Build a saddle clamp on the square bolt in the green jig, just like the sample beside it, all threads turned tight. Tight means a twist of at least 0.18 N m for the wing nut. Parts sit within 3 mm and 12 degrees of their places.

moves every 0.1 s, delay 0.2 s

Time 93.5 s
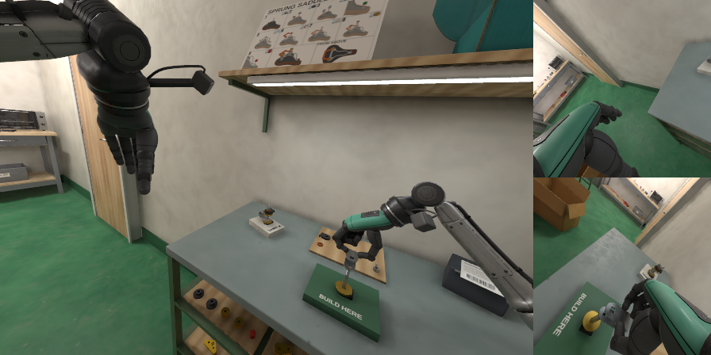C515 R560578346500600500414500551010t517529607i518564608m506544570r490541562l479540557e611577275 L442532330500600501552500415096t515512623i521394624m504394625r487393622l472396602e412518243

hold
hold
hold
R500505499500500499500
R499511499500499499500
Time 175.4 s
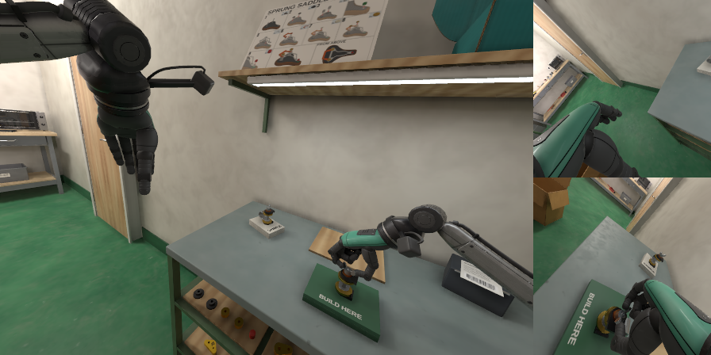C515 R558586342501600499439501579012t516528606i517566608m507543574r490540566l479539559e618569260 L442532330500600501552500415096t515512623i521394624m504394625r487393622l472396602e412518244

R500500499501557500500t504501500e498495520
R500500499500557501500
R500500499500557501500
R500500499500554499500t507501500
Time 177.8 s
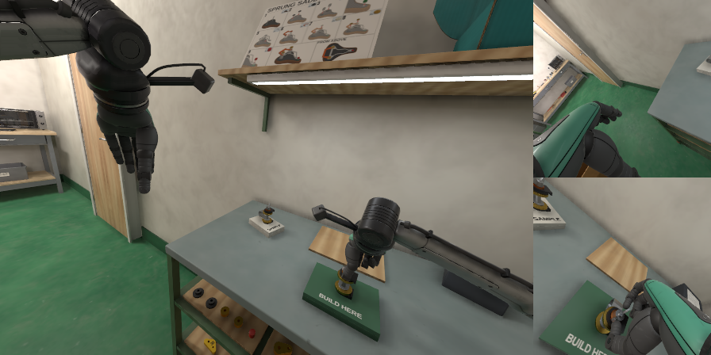C515 R558583341500600500546500589019t528524607i517571607m507543574r490540566l479539559e616560276 L442531330500600501552500415096t515512623i521394624m504394625r487393622l472396602e412518243

R513465507500495500500t487491507i499507507
R522467513500494500500t485496503i501499502
R526471514499494500500t490499501
R525475513500495500500t495500500
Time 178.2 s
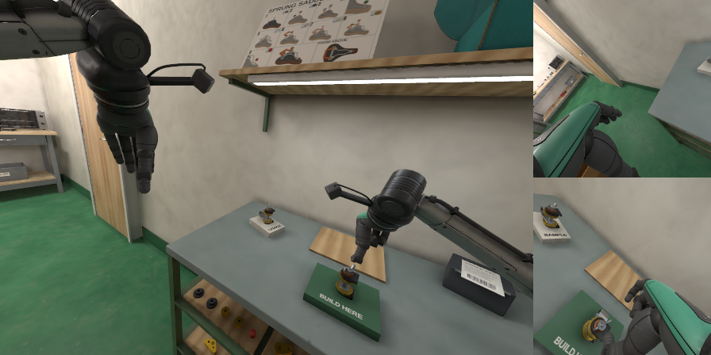C515 R564569344500600500538500593040t520509615i514585616m507543574r490540566l479539559e615560277 L442531330500600501552500415096t515512623i521394624m504394625r487393622l472396602e412518243

R517483509
R507493504
hold
hold
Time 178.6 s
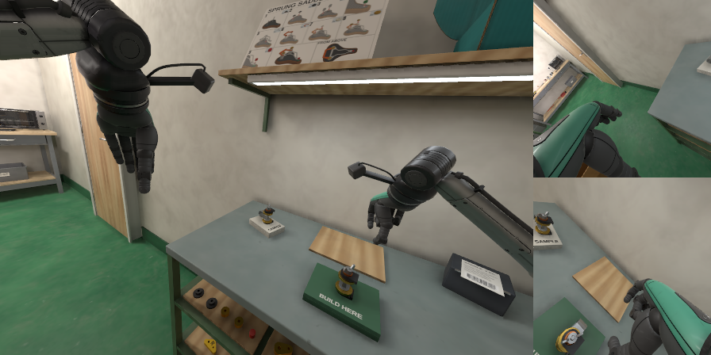C515 R571561348500600500533500594040t515509615i515584616m507543574r490540566l479539559e615560278 L442531330500600501552500415096t515512623i521394624m504394625r487393622l472396602e412518243

hold
hold
hold
hold
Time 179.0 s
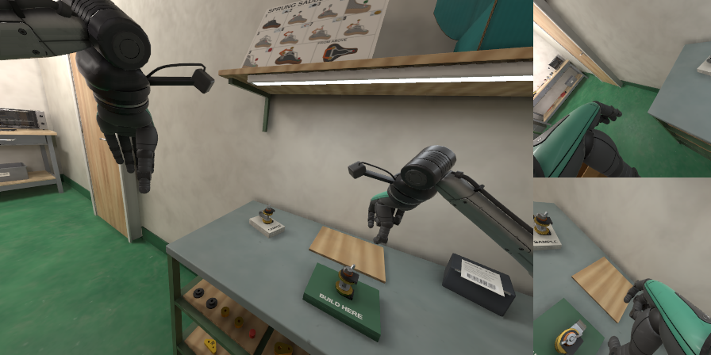C515 R571562348500600500534500594040t515509615i515584616m507543574r490540566l479539559e615560278 L442531330500600501552500415096t515512623i521394624m504394625r487393622l472396602e412518243

hold
hold
hold
hold
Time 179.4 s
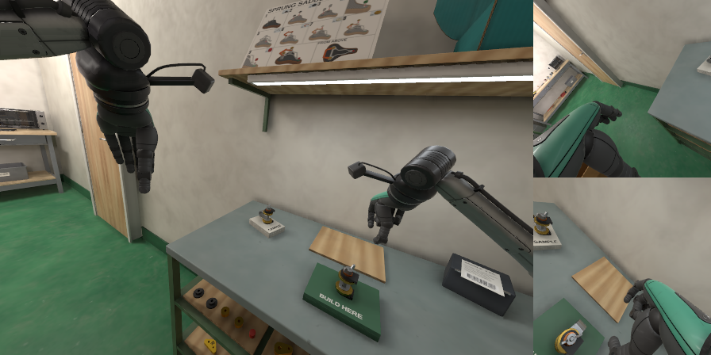C515 R571562348500600500534500594040t515509615i515584616m507543574r490540566l479539559e615560278 L442531330500600501552500415096t515512623i521394624m504394625r487393622l472396602e412518243

done
